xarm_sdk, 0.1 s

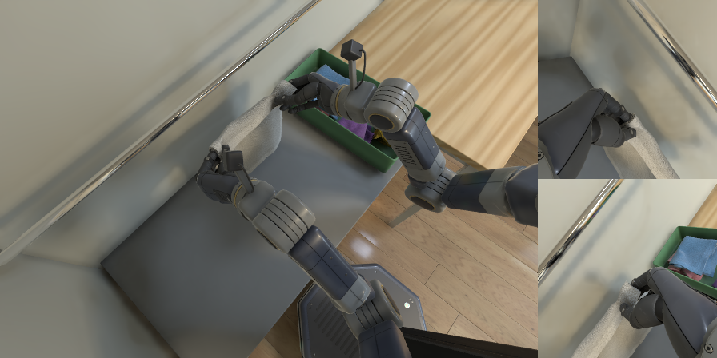R 583 -136 265, 65 64 -41, 54 -77 -34, 0, tips 16 44 122, 21 59 125, 4 58 125, -12 54 122, -27 56 109. L 584 38 267, 65 -64 -41, -55 -76 34, 0, tips 14 -38 125, 22 -51 126, 4 -51 126, -12 -47 122, -27 -49 109. Camera 315 171 775, 28 -28 -92, -74 -67 -3
right.set_servo_cartesian([582.7, -136.0, 265.4, -140.6, -58.1, 0.4])
right.set_gripper_position(0)
right.move_thumb(15.8, 43.9, 121.8)
right.move_index(21.0, 58.9, 125.1)
right.move_middle(4.5, 57.9, 124.7)
right.move_ring(-12.3, 53.9, 122.0)
right.move_little(-27.4, 56.2, 109.3)
left.set_servo_cartesian([584.0, 38.0, 266.9, 140.3, -58.1, -0.5])
left.set_gripper_position(0)
left.move_thumb(13.9, -38.2, 125.4)
left.move_index(22.4, -51.3, 126.0)
left.move_middle(3.8, -50.5, 126.1)
left.move_ring(-12.4, -47.3, 122.0)
left.move_little(-27.2, -48.7, 109.4)

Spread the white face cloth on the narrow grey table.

right.set_servo_cartesian([605.6, -138.3, 260.9, -140.1, -59.5, 0.0])
right.set_gripper_position(4)
right.move_thumb(16.5, 52.4, 118.5)
right.move_index(20.9, 51.3, 122.7)
right.move_middle(4.7, 54.7, 123.3)
right.move_ring(-12.3, 53.8, 122.0)
left.set_servo_cartesian([606.6, 37.8, 262.3, 140.6, -59.1, -0.8])
left.move_thumb(16.6, -59.8, 117.6)
left.move_index(19.9, -40.1, 121.7)
left.move_middle(4.8, -44.6, 123.3)
left.move_ring(-12.4, -47.2, 122.0)
left.move_little(-27.5, -49.4, 109.4)
